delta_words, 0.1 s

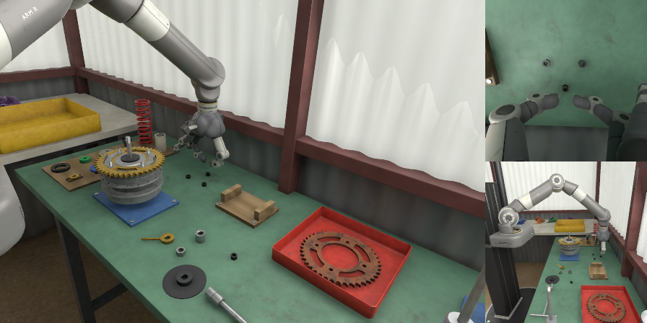R -92 457 923, 0 100 0, -75 0 66, 22, tips 0 -24 158, 30 125 157, 0 21 160, -30 125 157. Base. Camera 1243, 2 44 90, 100 -5 0

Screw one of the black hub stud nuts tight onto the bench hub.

R down 4 tipaway 0 close 1t500500500i500500500m500500500r500500500 B500500500
